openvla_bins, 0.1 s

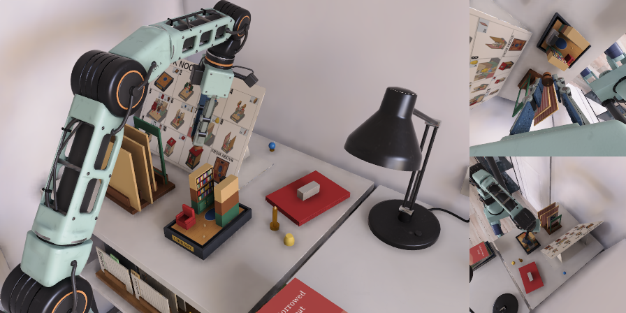R -86 -55 1131, -27 82 50, 19 55 -81, 26. Base. Camera 817, -3 -82 -57

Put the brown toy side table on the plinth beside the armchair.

132 135 112 128 129 128 0 128 128 128
